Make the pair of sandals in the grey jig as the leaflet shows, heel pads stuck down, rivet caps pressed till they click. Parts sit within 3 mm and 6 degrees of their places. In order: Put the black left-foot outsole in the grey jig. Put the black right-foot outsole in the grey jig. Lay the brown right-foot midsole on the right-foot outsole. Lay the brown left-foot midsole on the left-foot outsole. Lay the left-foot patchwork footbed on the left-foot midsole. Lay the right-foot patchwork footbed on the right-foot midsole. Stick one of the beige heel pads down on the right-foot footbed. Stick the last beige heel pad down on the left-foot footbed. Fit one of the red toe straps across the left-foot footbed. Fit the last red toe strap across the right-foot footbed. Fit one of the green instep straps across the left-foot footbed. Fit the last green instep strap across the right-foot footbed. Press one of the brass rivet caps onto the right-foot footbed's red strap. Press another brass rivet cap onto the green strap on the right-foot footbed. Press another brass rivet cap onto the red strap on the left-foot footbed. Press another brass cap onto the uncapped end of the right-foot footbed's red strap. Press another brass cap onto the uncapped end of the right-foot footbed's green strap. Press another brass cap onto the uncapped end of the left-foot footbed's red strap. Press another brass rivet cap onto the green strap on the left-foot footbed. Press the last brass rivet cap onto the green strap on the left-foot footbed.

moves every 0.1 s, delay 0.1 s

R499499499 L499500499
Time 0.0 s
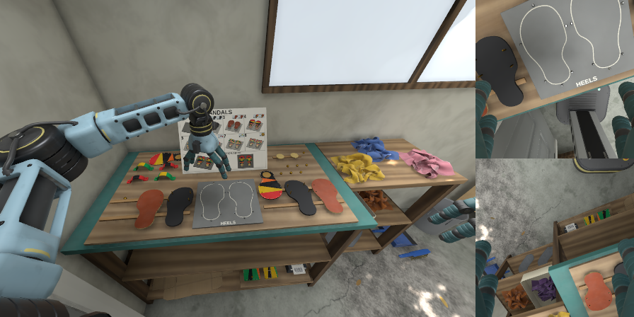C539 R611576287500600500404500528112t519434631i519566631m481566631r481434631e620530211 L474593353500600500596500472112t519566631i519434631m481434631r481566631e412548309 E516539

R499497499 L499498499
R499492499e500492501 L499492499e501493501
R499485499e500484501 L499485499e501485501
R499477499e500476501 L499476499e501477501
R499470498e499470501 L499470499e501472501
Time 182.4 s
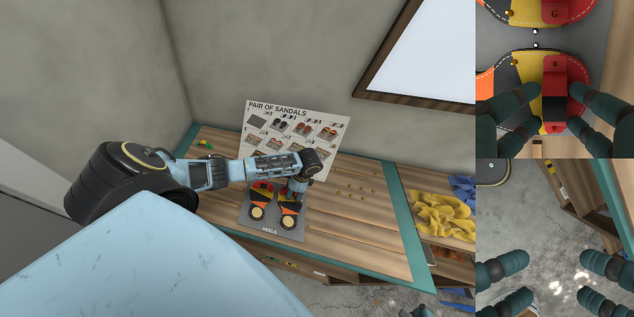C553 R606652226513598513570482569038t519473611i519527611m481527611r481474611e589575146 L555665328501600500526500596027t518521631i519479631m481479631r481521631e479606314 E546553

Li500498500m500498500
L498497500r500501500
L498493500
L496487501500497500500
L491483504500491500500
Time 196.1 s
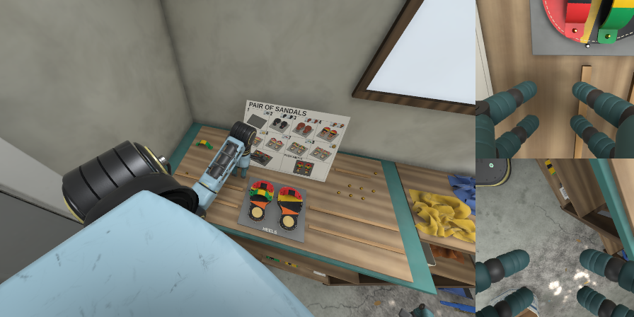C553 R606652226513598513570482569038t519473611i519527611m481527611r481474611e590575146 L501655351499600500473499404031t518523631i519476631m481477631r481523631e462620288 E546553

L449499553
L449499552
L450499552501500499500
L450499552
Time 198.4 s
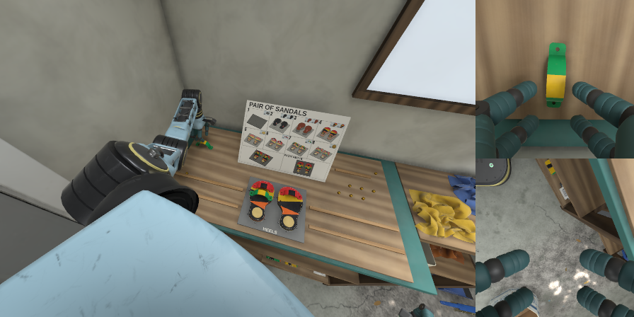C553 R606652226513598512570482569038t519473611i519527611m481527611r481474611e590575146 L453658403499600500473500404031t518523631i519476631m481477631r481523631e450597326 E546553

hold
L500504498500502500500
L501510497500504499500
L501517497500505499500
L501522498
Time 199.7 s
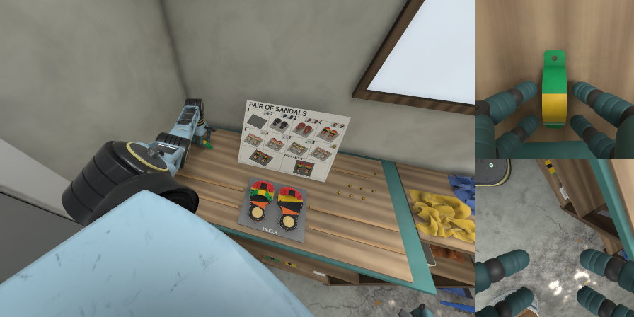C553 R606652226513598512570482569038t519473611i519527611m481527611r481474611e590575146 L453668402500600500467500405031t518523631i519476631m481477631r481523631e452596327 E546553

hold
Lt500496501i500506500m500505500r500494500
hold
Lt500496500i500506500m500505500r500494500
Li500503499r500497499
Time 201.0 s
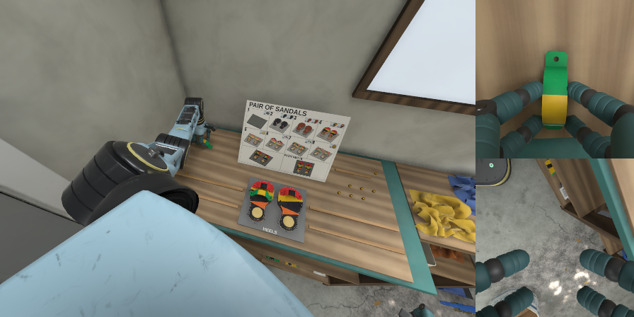C553 R606652226513598512570482569038t519473611i519527611m481527611r481474611e590575146 L453665402500600500467500405019t518518631i519483631m481482631r481517631e451597326 E546553

L505465494500504500500
L510460490500509500500
L516459485500515500500
L521466480499519500500
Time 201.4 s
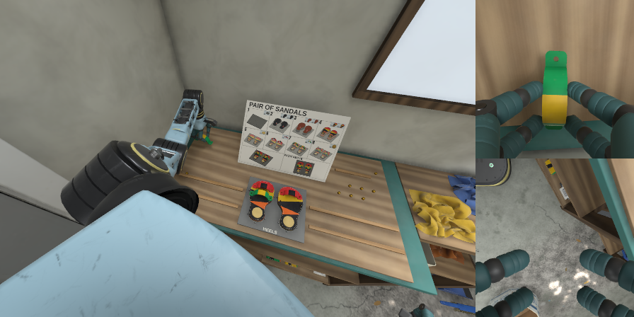C553 R606652226513598512570482569038t519473611i519527611m481527611r481474611e590575146 L456654400500600501460501408019t518518631i519483631m481482631r481517631e448600323 E546553

L524475478499521500500
L525485477499522500500
L525492478499522500500
L525496477499522499500
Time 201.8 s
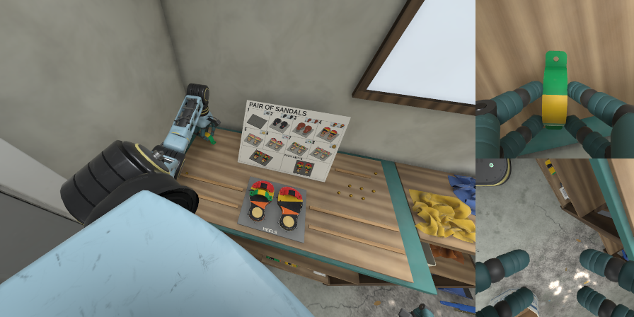C553 R606652226513598512570482569038t519473611i519527611m481527611r481474611e590575146 L464647394499600501440500420019t518518631i519483631m481482631r481517631e447603319 E546553

L525499477499523499500
L525499477499523499500
L525500478499523500500
L525500478499522500500
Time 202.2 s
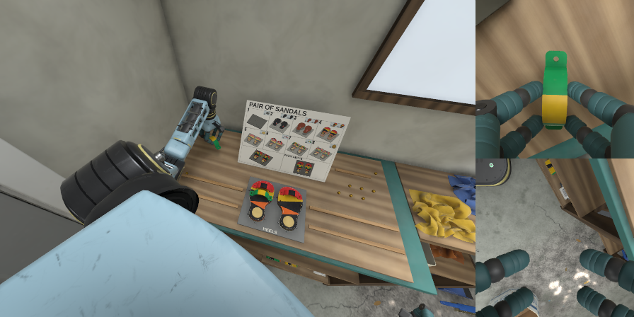C553 R606652226513598512570482569038t519473611i519527611m481527611r481474611e590575146 L471647388500600501424500435019t518518631i519483631m481482631r481517631e446606316 E546553

L525500478499522500500
L525500478500522500500
L524500478500522500500
L524500478500522499500
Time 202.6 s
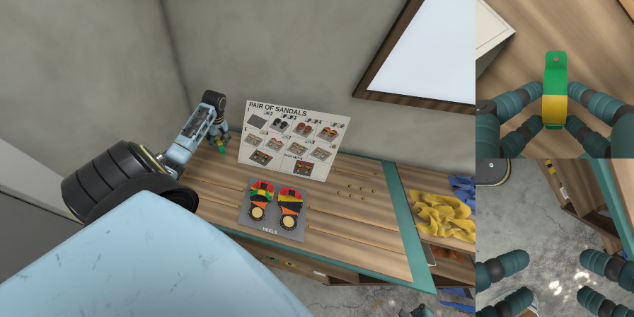C553 R606652226513598512570482569038t519473611i519527611m481527611r481474611e590575146 L480647380499600501409499458019t518518631i519483631m481482631r481517631e446608313 E546553

L525499478499522499500
L525500478499522499500
L524499478499522500500
L524500478499522500500
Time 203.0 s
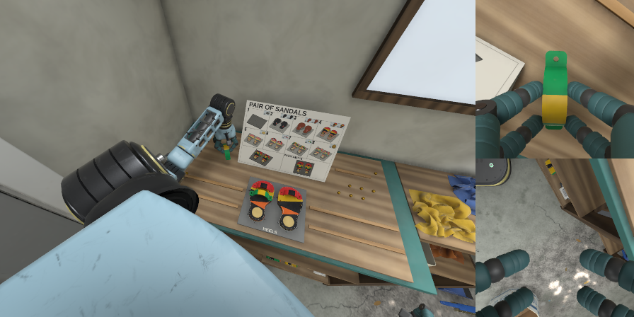C553 R606652226513598512570482569038t519473611i519527611m481527611r481474611e590575146 L488647373500600500402500481019t518518631i519483631m481482631r481517631e446609312 E546553

L524500478500522500500e504504497
L525500478500522499500e505504497
L525499478500522499500
L524499478500522500500
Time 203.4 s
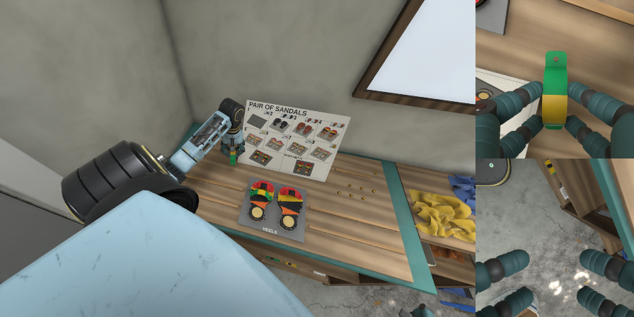C553 R606652226513598512570482569038t519473611i519527611m481527611r481474611e590575146 L496647367500600501400500505019t518518631i519483631m481482631r481517631e446610311 E546553

L524499478500523500500
L524500479499523500500
L524500479499522499500
L524500478499522499500
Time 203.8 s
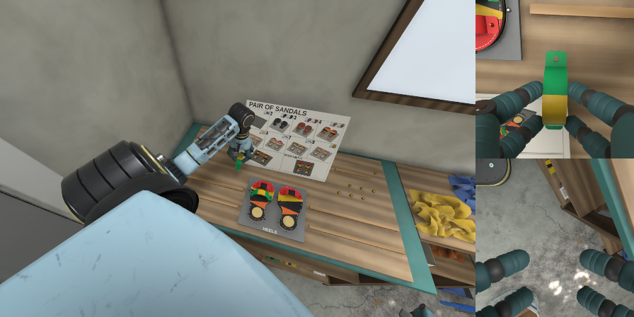C553 R606652226513598512570482569038t519473611i519527611m481527611r481474611e590575146 L504647360499600500405499530019t518518631i519483631m481482631r481517631e448610311 E546553

L524500478500522500500
L524499478500522500500
L524499479500522500500
L524499479500522499500
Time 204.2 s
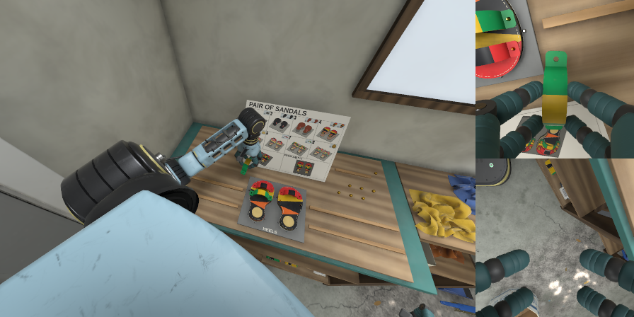C553 R606652226513598512570482569038t519473611i519527611m481527611r481474611e590575146 L512647353499600501415499552019t518518631i519483631m481482631r481517631e450610312 E546553

L524500478500522499500i500505498
L525500478500522499500
L524500478499522500500
L524499478499522500500
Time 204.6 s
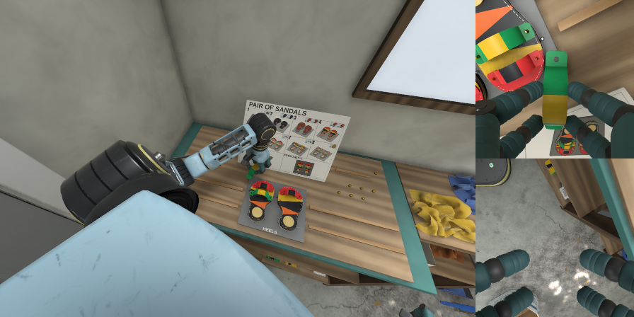C553 R606652226513598512570482569038t519473611i519527611m481527611r481474611e590575146 L520647347500600501430499571019t518518631i519483631m481482631r481517631e453609313 E546553

L524499478499522500500
L525499478500523499500e517501500
L524500479500523499500
L524500479500522499500
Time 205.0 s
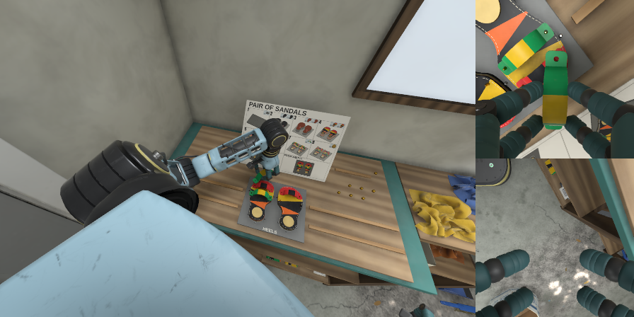C553 R606652226513598512570482569038t519473611i519527611m481527611r481474611e589575146 L528647340500600501450499586019t518518631i519483631m481482631r481517631e458610314 E546553

L524500479500522500500
L524499479500522500500
L524499479500522500500
L524499478500522500500
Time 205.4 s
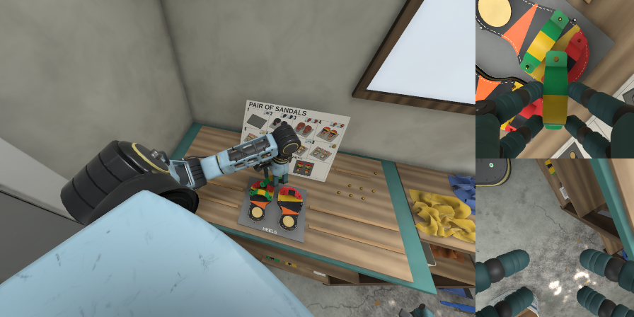C553 R606652226513598512570482569038t519473611i519527611m481527611r481474611e589575146 L535647334499600501469499595019t518518631i519483631m481482631r481517631e462609314 E546553

L524500478500522500500
L524501478500522500500
L524501479499522499500
L523504479499522499500
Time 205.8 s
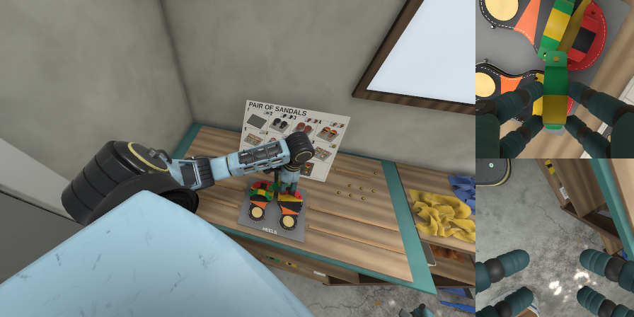C553 R606652226513598513570482569038t519473611i519527611m481527611r481474611e589575146 L544647327499600501496499600019t518518631i519483631m481482631r481517631e470608315 E546553

L523507479499522499500
L522515480500521499500
L520522482500519500500
L514524488500513500500
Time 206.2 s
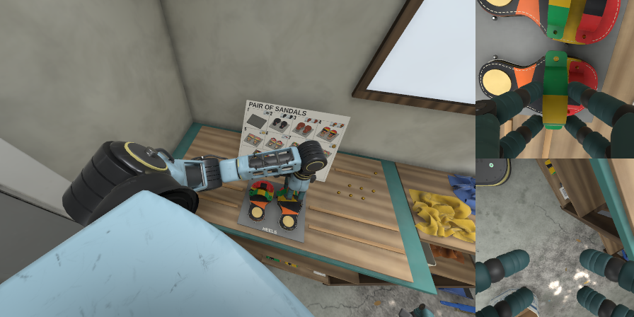C553 R606652226513598513570482569038t519473611i519527611m481527611r481474611e589575146 L551651320499600501519500598019t518518631i519483631m481482631r481517631e476607314 E546553

L507522493
L502515497500503499500
hold
hold
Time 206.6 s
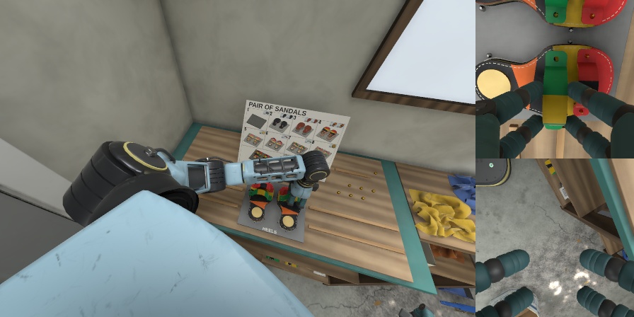C553 R606652226513598513570482569038t519473611i519527611m481527611r481474611e589575146 L554657318499600500526500597019t518518631i519483631m481482631r481517631e477608313 E546553

hold
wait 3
L498500501
L497500501
hold
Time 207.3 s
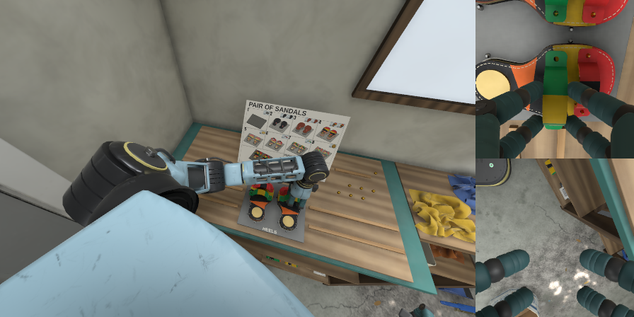C553 R606652226513598513570482569038t519473611i519527611m481527611r481474611e589575146 L554658318500600500526500597019t518518631i519483631m481482631r481517631e477608313 E546553

hold
hold
hold
L499502500500499499500
L499504499500498499500
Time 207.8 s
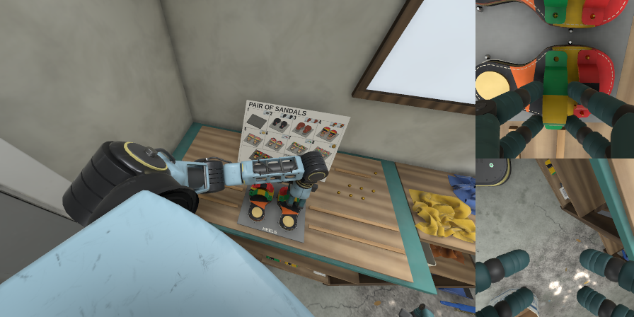C553 R606652226513598513570482569038t519473611i519527611m481527611r481474611e589575146 L553658319500600500526500597019t518518631i519483631m481482631r481517631e477608313 E546553

L498506499499497499500
L498507499
L499507500
L499507500
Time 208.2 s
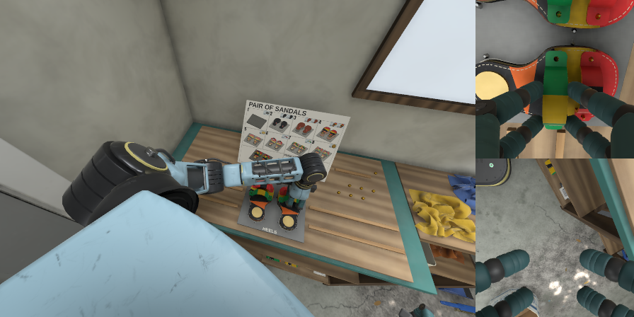C553 R606652226513598513570482569038t519473611i519527611m481527611r481474611e589575146 L553660318501600500523500597019t518518631i519483631m481482631r481517631e476608312 E546553

L499507500
L499507500
hold
hold
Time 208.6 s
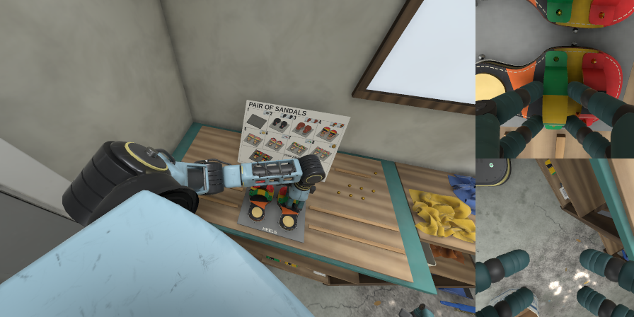C553 R606652226513598513570482569038t519473611i519527611m481527611r481474611e589575146 L553662318501600500523500597019t518518631i519483631m481482631r481517631e476609312 E546553

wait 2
Lt500499500i500502500m500502500r500498500
L498500500t500499500i500499500m500499500r500499500
Lt500502500i500498500m500498500r500502500
Lt500504500i500496500m500496500r500504500
Lt500505500i500496500m500496500r500505500
Li500496500
hold
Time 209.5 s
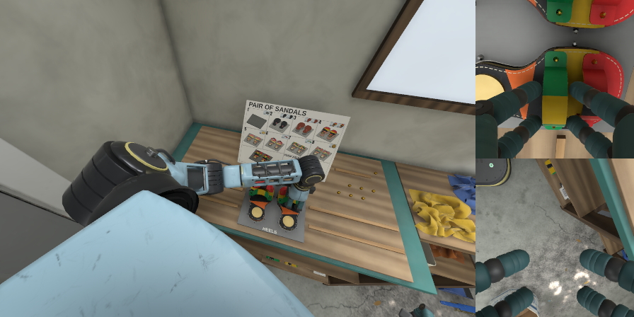C553 R606652226513598513570482569038t519473611i519527611m481527611r481474611e589575146 L553662318501600500523500597027t518522631i519479631m481478631r481521631e476609312 E546553

hold
L499497500r500501500
L499492500t500501500
L499484500
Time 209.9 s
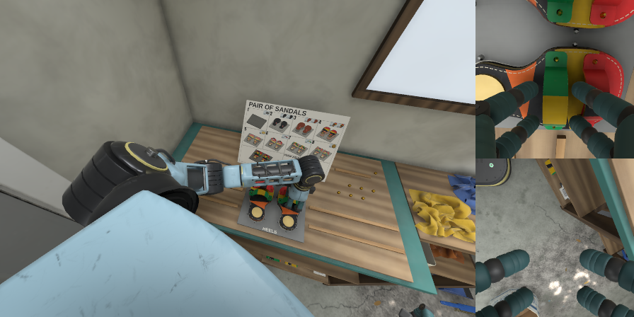C553 R606652226513598513570482569038t519473611i519527611m481527611r481474611e589575146 L553662318501600500523500597030t518523631i519477631m481477631r481523631e476609312 E546553

L499475500
L498471500
L498474500e504498502
L498481500i500499500
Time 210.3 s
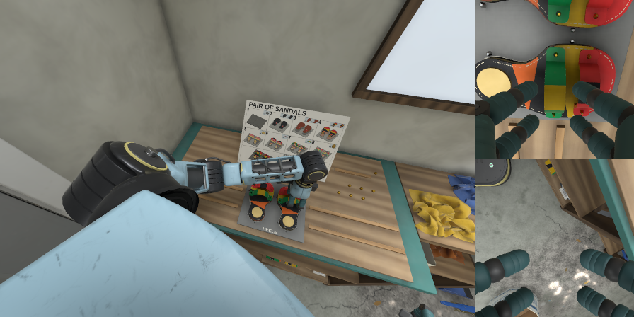C553 R606652226513598513570482569038t519473611i519527611m481527611r481474611e589575146 L553655318501600500523500597031t518524631i519477631m481477631r481523631e476608313 E546553

hold
hold
L499498500
hold
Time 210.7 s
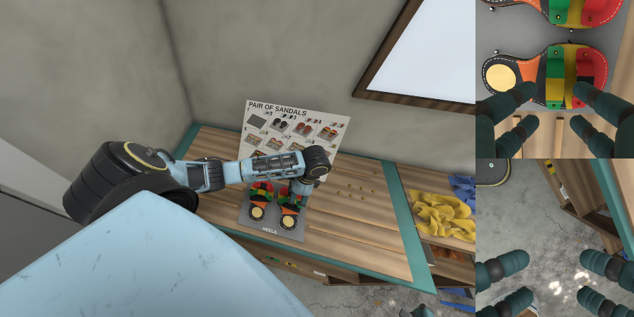C553 R606652226513598513570482569038t519473611i519527611m481527611r481474611e589575146 L553651318501600500523500597031t518524631i519476631m481477631r481523631e477608313 E546553

hold
Lm500499500r500501500
Lt500506502i500494502m500493502r500507502
Lt500520503i500480503m500480503r500520503
Lt500530502i500467502m500466502r500534502
Lt500535498i500464498m500464498r500536498
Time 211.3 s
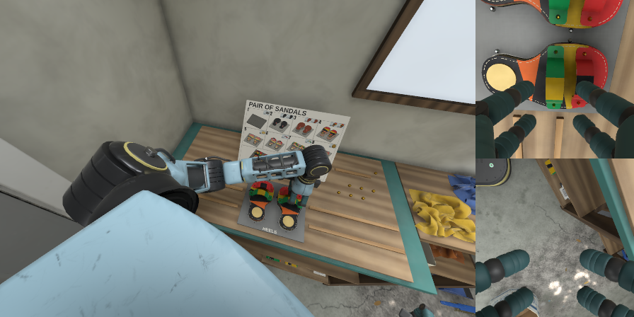C553 R606652226513598513570482569038t519473611i519527611m481527611r481474611e589575146 L553651318501600500523500597054t518536634i519466634m481466634r481534634e477608313 E546553

Li500474497r500526497
hold
Lm500494498
hold
